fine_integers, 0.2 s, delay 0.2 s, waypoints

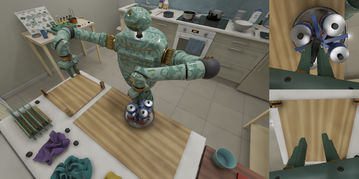R 433 -317 238, 0 0 -100, 100 8 0, 32. L 413 152 196, -2 -6 -100, -88 47 -2, 14. Base. Camera 808 335 773, -60 -31 -74, -46 89 0
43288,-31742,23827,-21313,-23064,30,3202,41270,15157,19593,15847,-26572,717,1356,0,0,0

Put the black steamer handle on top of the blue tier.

43279,-31636,23853,-21347,-23082,-10,3286,40312,16122,19165,15379,-25757,1872,6,24,-34,2
